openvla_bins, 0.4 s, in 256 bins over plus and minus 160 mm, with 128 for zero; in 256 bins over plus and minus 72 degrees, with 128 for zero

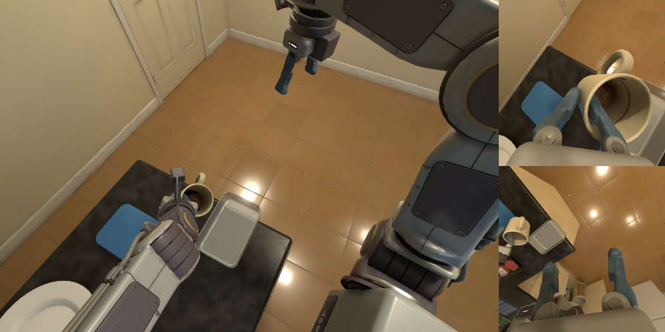R 91 -171 422, -5 49 87, 73 -58 37, 72. L -170 81 540, -26 -19 95, 91 27 31, 4. Base. Camera 1613, 0 -49 -87

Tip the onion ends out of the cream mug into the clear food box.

128 128 128 128 128 128 255 128 128 128 128 128 128 1 133 113 127
